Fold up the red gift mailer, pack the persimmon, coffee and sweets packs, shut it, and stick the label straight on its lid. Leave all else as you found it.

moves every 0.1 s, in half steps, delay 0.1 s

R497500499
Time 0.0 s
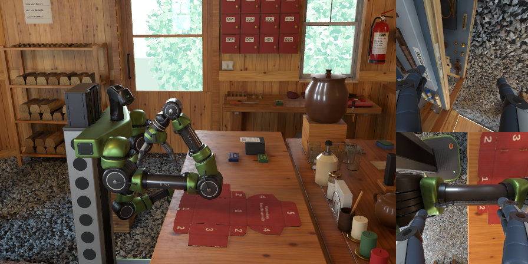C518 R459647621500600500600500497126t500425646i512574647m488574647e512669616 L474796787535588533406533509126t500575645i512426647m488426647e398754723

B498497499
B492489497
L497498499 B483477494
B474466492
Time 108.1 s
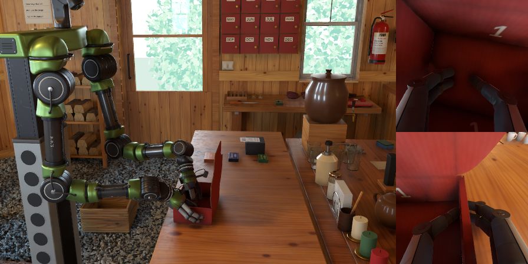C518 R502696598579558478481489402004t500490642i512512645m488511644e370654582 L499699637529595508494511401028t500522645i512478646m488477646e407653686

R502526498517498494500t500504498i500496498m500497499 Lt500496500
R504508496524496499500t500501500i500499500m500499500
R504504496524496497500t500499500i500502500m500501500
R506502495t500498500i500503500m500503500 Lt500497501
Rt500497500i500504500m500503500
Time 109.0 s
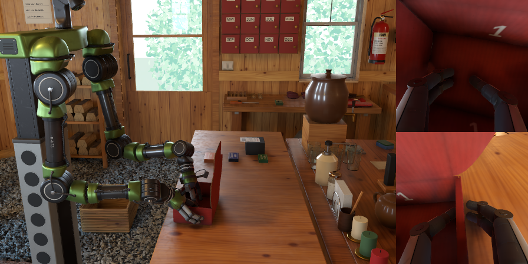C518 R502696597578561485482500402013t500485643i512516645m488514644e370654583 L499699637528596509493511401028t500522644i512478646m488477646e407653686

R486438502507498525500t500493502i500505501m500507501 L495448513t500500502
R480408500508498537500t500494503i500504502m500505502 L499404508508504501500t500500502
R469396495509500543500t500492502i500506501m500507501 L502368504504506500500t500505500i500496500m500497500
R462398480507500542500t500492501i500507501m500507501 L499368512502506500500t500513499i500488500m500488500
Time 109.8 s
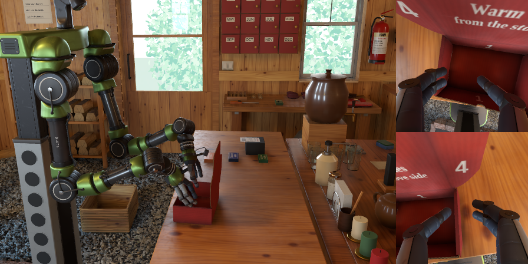C518 R495674593557582491483501401039t500471645i512527647m488527646e377655584 L499674643527596511492514401062t500540646i512461647m488461647e412652685

R457454380497496468500 L480494593496452498500i500497500
R456458378494496466500 L480498597496452498500
R460458378494498464500 L480502597496450498500i500499500
R460460378494498466500 L480502597496450498500
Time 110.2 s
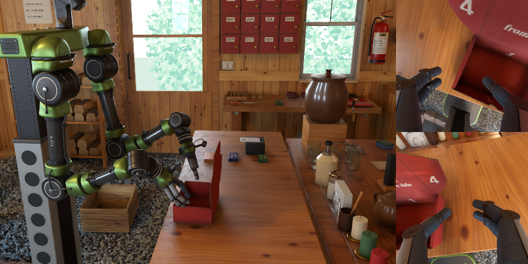C518 R488665575568572492486502401040t500471645i512528647m488528646e370654587 L497671657525596515516511402076t500547645i512454647m488454647e406654689

R460460378494498466500 L480502597496450498500
R460460376494498466500 L480500597496452498500
R460460376494498466500 L480500597496452498500
R460460376494498466500 L480500597496450498500
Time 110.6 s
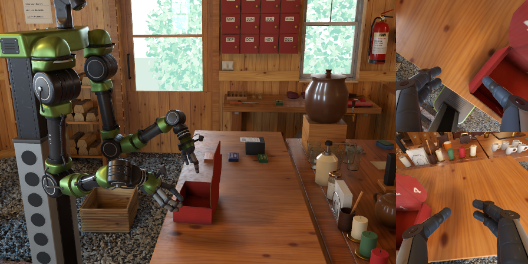C518 R482658555581558491488502401040t500471645i512528647m488528646e369654591 L494672673520596518543508410076t500547645i512454647m488454647e398655692

R460460376494498466500 L480500597498450498500
R458460376494498466500 L480500597498450498500
R461460382494498466500 L480500597498452498500
R471472415497498476500 L480500597496452498500
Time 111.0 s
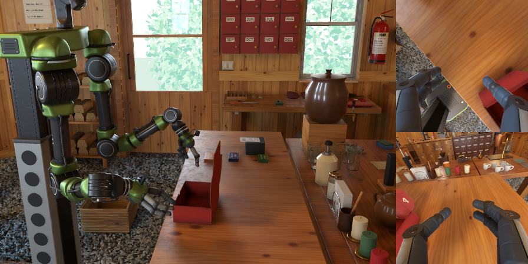C518 R477651536591541491490501400040t500471645i512528647m488528646e375655589 L491672689516597521566505425076t500547645i512454647m488454647e393655693

R483484452 L480500597496452498500
L481498599496450498500
L481500599496450498500
L481500599496450498500
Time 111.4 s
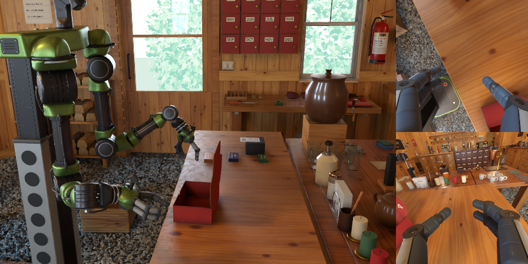C518 R473647525595531492492501400040t500471645i512528647m488528646e379655584 L488672705510597521584503445076t500547645i512454647m488454647e390655693

L480500597496450498500
R498502498 L480498597496450498500
L481498599498452498500
L481498599498452498500
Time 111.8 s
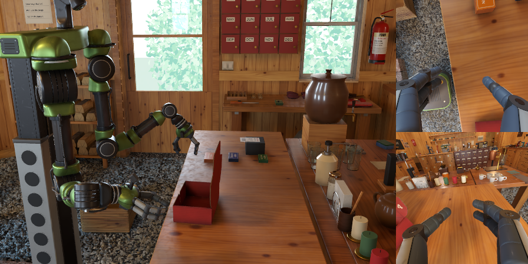C518 R473647525595531492491501400040t500471645i512528647m488528646e379655584 L485672721505598520596501471076t500547645i512454647m488454647e391655693

L480498593498454498500
L485500566498466500500
L490500535
hold
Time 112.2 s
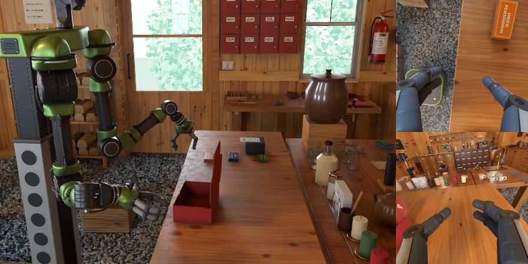C518 R473647525595532492491501400040t500471645i512528647m488528646e379655584 L482672736501598519600500496076t500547645i512454647m488454647e393655694

hold
L498498498
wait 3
R496500498 L496496500
hold
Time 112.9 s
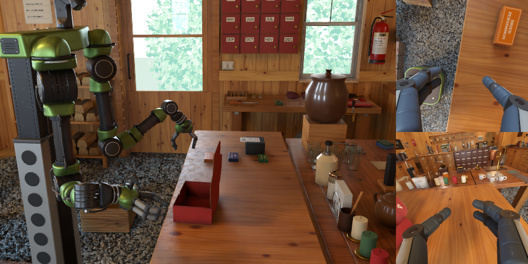C518 R473647525595532492491501400040t500471645i512528647m488528646e379655584 L482672738500598519600500499076t500547645i512454647m488454647e394655695

hold
hold
hold
B501503499
B505512497
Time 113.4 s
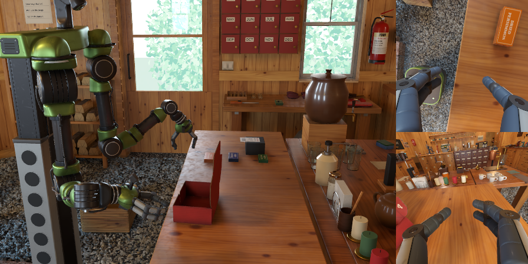C518 R473647525595532492491501400040t500471645i512528647m488528646e379655584 L482671738500598519600500499076t500547645i512454647m488454647e394655695

B511526493
B517541488
B524558476
B532579449
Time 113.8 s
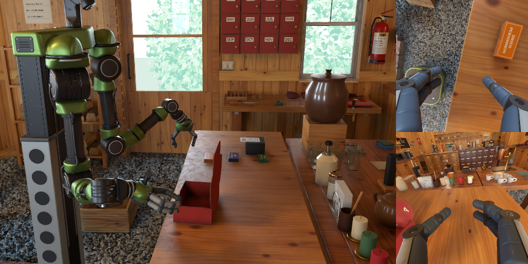C518 R486646536595532498498500400040t500471645i512528647m488528646e385655588 L481672749498598519600501505076t500547645i512454647m488454647e394655698

R500504496500500500500 B527592434
B521591440
B521573469
B518551489
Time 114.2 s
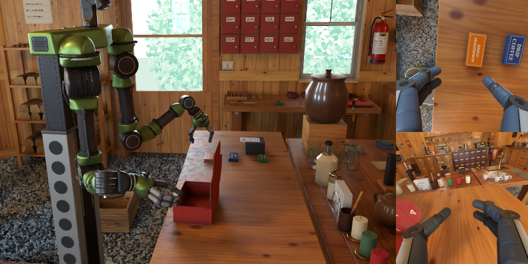C518 R482646552594531486485500401040t500471645i512528647m488528646e393655614 L506671764502598519600500492077t500547645i512454647m488454647e414655722

B515533494
L508492466504500499500 B510516496
R497510474
hold
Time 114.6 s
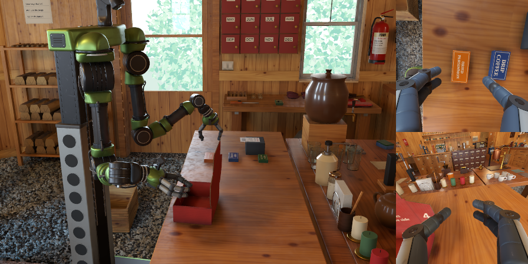C518 R491648560593532484482501402040t500471645i512528647m488528646e401655628 L518672772501598519599501490077t500547645i512454647m488454647e425655737

hold
hold
hold
hold
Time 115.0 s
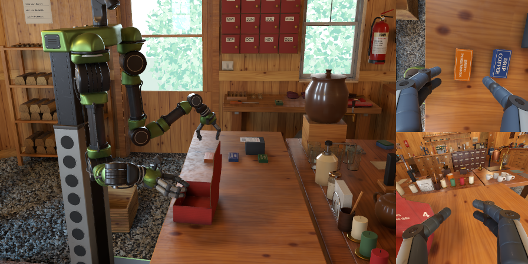C518 R488647561594531484483501402040t500471645i512528647m488528646e400655628 L515671772502598519600499491077t500547645i512454647m488454647e424655736

hold
L497496496
hold
hold
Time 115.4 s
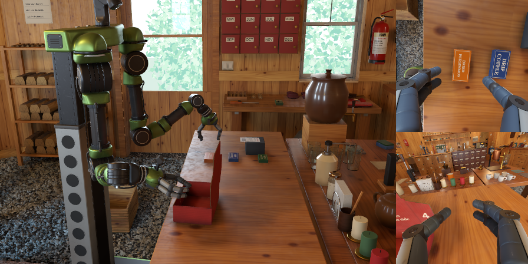C518 R489647561594531484483501401040t500471645i512528647m488528646e401655628 L516671772502598519600500490077t500547645i512454647m488454647e425655737

hold
hold
hold
L499542504
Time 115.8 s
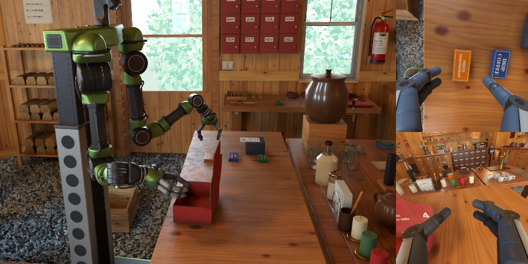C518 R489647561594531484483500401040t500471645i512528647m488528646e400655628 L516671772502598519600500490077t500547645i512454647m488454647e425655737

L499584506498500500500
L500620510
L502628510
L502618508
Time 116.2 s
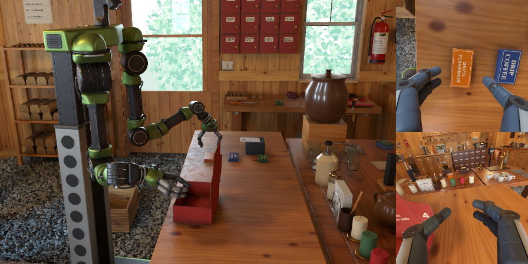C518 R489647561594531484483501401040t500471645i512528647m488528646e400655628 L516684773501598518600500490077t500547645i512454647m488454647e422655735

L499596506
L498562502
hold
hold
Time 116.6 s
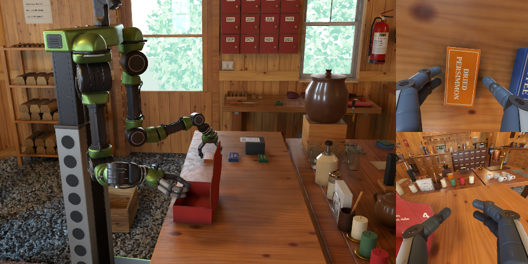C518 R489647561594531484483500401040t500471645i512528647m488528646e400655628 L517699774501598518600500491077t500547645i512454647m488454647e419655734

L498502500498500500500t500495500i500504500m500504500
Li500505500m500505500
Lt500495500i500505500m500505500
Lt500495500i500505500m500505500
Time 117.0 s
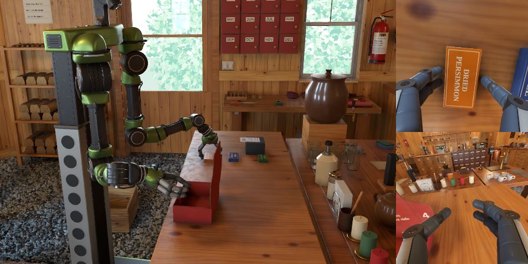C518 R489647561594531484483501402040t500471645i512528647m488528646e400655628 L517700774501598517600500491069t500543645i512457647m488457647e419655734

Lt500495500i500505500m500505500
Lt500495500i500505500m500505500
Lt500495500i500505500m500505500
Lt500495500i500505500m500505500
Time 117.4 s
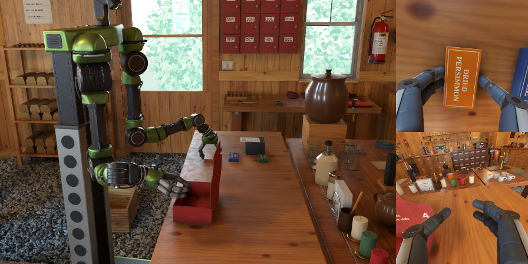C518 R489647561594531484483501401040t500471645i512528647m488528646e400655628 L517700774501598517600500491059t500538645i512462647m488462647e419655734

Lt500495500i500505500m500505500
Lt500499500i500501500m500501500
Lt500496499i500503499m500503499
Lt500492499i500506499m500506499
Lt500491498i500507499m500507499
Lt500490498i500507499m500507499
hold
Li500508499m500508499
Lt500492499
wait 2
L498454500
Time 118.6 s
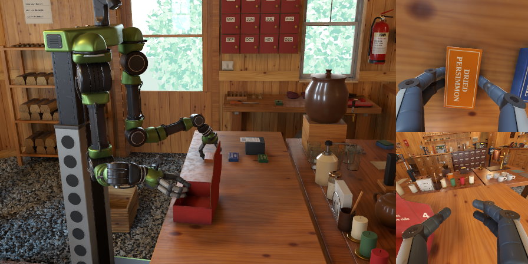C518 R489647561594531484483500402040t500471645i512528647m488528646e400655628 L517700774501598517600500491053t500535645i512465646m488465646e419655734

L498410498
L497376486
L494372471500502500500
L488396451500514500500
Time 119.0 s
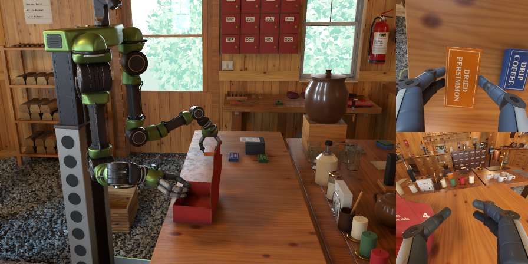C518 R489647561594531484483500402040t500471645i512528647m488528646e400655628 L517687773502598517600500490053t500535645i512465647m488465646e420655735

L485424436500528500500
L482454418500540500500
L479472404500546500500
L477484392500548500500
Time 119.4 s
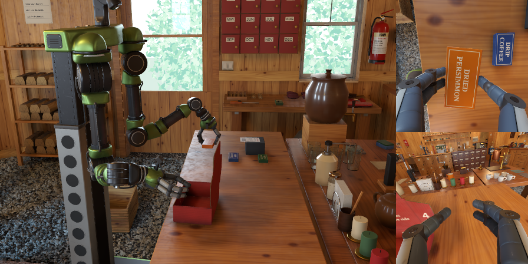C518 R489647561594531484483500402040t500471645i512528647m488528646e400655628 L515675762504598517597500476053t500535645i512465647m488465646e420655735

L475490385498550500500
L475492383498550500500
L476494380498550500500
L476494380498550500500
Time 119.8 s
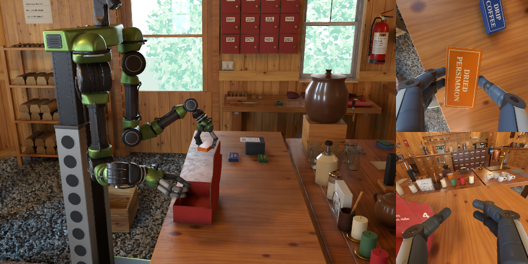C518 R489647561594531484483501402040t500471645i512528647m488528646e400655628 L511673744509598516587500450053t500535645i512465647m488465646e414655734

L476494380498550500500
L474494381498550500500
L474492381498548500500
L474494381498548500500
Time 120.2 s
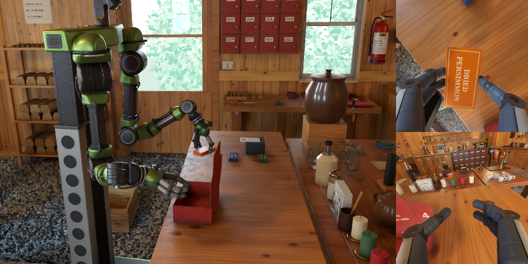C518 R489647561594531484483501402040t500471645i512528647m488528646e400655628 L508672724513598513569500428053t500535645i512465647m488465646e411654736

L476494380498550500500
L476494380498550500500
L478494380498550500500
L480494378498546500500
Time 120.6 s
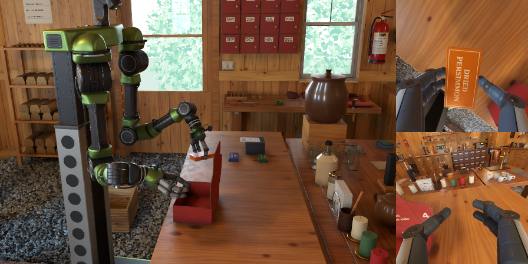C518 R489647561594531484483501402040t500471645i512528647m488528646e400655628 L504671705515598509547501412053t500535645i512465647m488465646e413654738

L479496374498542500500
L480498367498536500500
L481500363498532500500
L483500363498530500500
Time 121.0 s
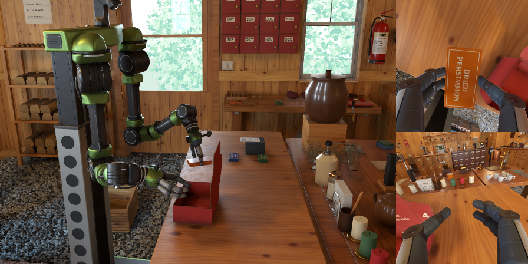C518 R489647561594531484483501402040t500471645i512528647m488528646e400655628 L501671684517598505525501403053t500535645i512465647m488465646e419655737

L485500362498530500500
L485502362498530500500
L485502360498528500500
L485502360498528500500
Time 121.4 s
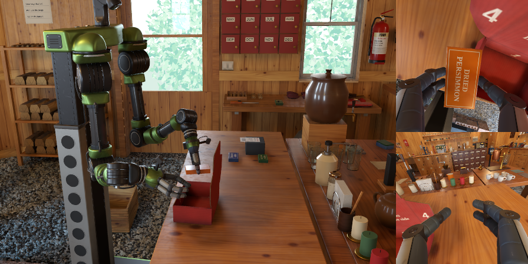C518 R489647560594531484483501402040t500471645i512528647m488528646e400655628 L499672661517598502509501400053t500535645i512465647m488465646e428655730

L485500360498528500500
L485500362498530500500
L485502362498530500500
L494510365498524500500
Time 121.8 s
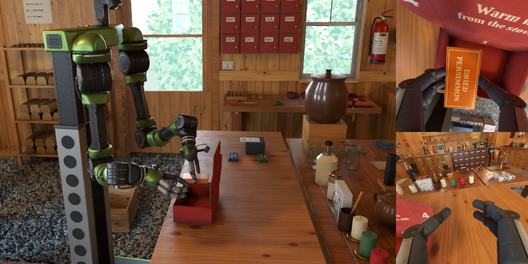C518 R489647560594531484483501402040t500471645i512528647m488528646e400655628 L497672638517599500493501400053t500535645i512465647m488465646e437652718

L502518373498518500500
L505516411
L505510452
hold
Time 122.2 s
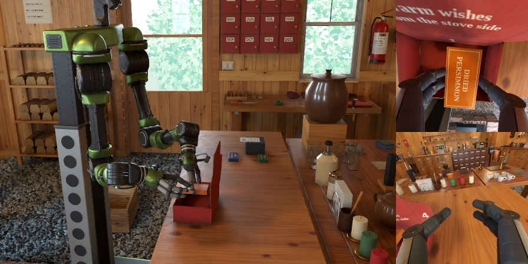C518 R489647560594531484483501402040t500471645i512528647m488528646e400655628 L497675619517599498483501402053t500535645i512465647m488465646e443648706

L500498500
hold
hold
hold
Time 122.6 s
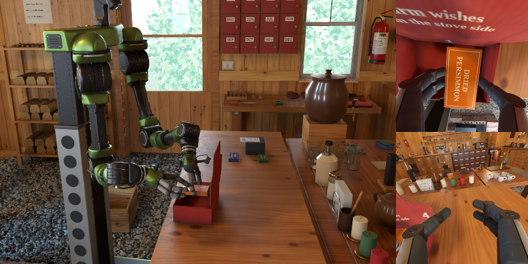C518 R489647561594531484483501401040t500471645i512528647m488528646e400655628 L497675618517599497483500402053t500535645i512465647m488465646e444647704

hold
L501498504
hold
hold
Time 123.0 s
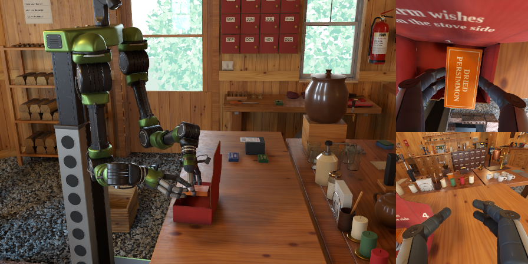C518 R489647560594531484483501402040t500471645i512528647m488528646e400655628 L497675618517599497483500402053t500535645i512465647m488465646e444647704

L499498504
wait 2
L498538502
L498580502
L496614503
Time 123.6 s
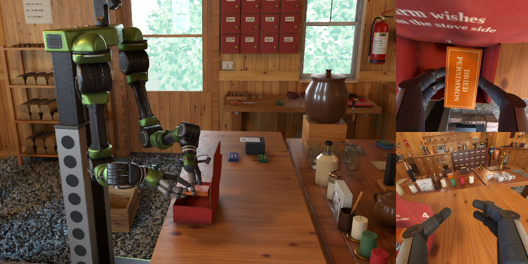C518 R489647560594531484483501402040t500471645i512528647m488528646e400655628 L498676618517599497483500402053t500535645i512465647m488465646e444647705

L496618501
L496592503
L498560502
L498532502
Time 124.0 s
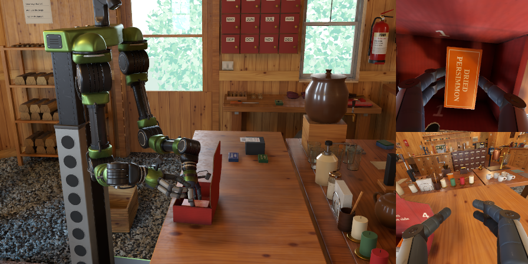C518 R489647560594531484483501402040t500471645i512528647m488528646e400655628 L497694618516599497483500402053t500535645i512465647m488465646e442649707

L498522502t500493499i500505499m500505499
Lt500498500i500502500m500502500
Lt500501500i500499500m500499500
Lt500502500i500498500m500498500
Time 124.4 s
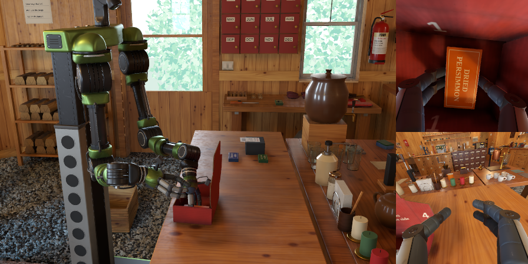C518 R489647560594531484483501402040t500471645i512528647m488528646e400655628 L497699618517599497483500402054t500535645i512465646m488465646e441649708

Lt500503500i500497500m500497500
Lt500504500i500496500m500496500
Lm500496500
Lm500496500
Lm500496500
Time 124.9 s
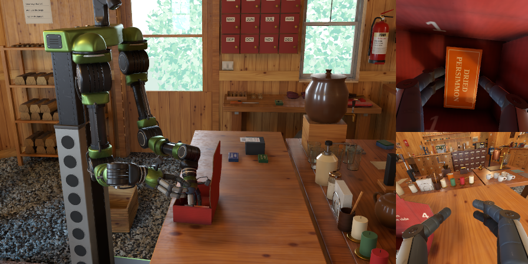C518 R489647560594531484483501402040t500471645i512528647m488528646e400655628 L497699618517599497483500402062t500540645i512461647m488462646e441649708

Lm500496500
L498492502
L496454503
L493410504m500500501
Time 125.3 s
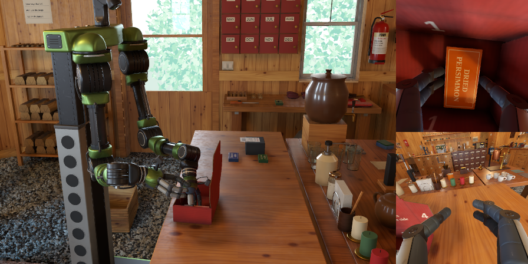C518 R489647560594531484483501402040t500471645i512528647m488528646e400655628 L497699618517599497483500402065t500541645i512460647m488458646e441649708

L491374504t500501500m500501500
L491364514500498498500t500505500i500496500m500498500
L494382544500492500500t500506500i500495500m500496500
L502410581500484500500i500495500
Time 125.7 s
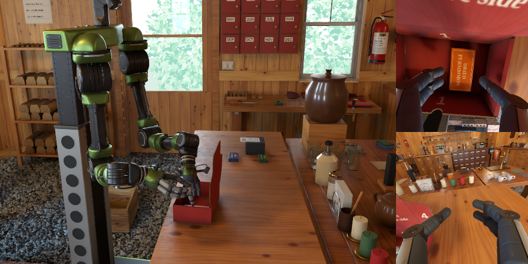C518 R489647560594531484483501401040t500471645i512528647m488528646e400655628 L496683619517598497483500402066t500542645i512459647m488458646e442648707

L508448615500478500500m500498500
L512474634502474500500
L514490642502474500500
L514496644502472500500
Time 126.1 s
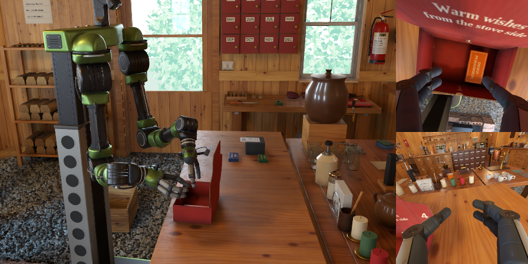C518 R489647560594531484483501401040t500471645i512528647m488528646e400655628 L497672634517598498493499400075t500546645i512455647m488455647e439651714

L514500644502472500500
L514500644500472500500
L514500646500472500500
L514498646500472500500
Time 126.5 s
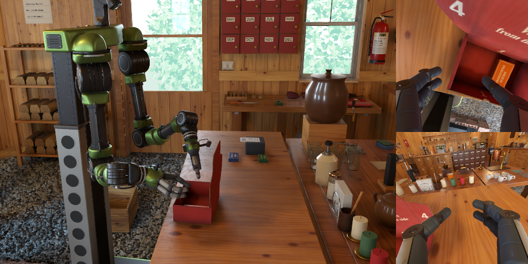C518 R489647560594531484483501401040t500471645i512528647m488528646e400655628 L500671657517598501508500400075t500546645i512455647m488455647e431654727

L516500646502472500500
L520500643502472500500
L527500639502468500500
L535498638502464500500
